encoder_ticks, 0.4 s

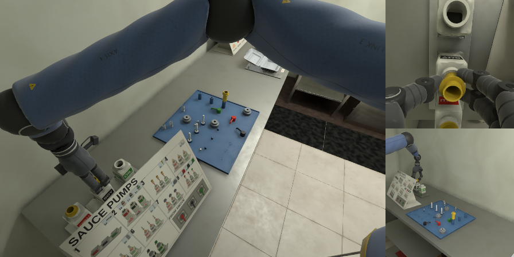R joints 105 0 -123 65 -66 30 -24, 908 90 146, -5 1 -100, -100 -1 5, 17, tips 0 -20 177, 15 19 177, -15 19 177. Torso joints 726. Base. Camera 479 161 729, 35 -58 -74, -85 -52 1
3243,2046,647,2786,1293,2387,1771,17,0,-20,177,15,19,177,-15,19,177,726,0,0,2048

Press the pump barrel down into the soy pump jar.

3256,2048,653,2791,1283,2394,1769,51,0,-35,176,15,38,178,-15,40,178,725,0,0,2048
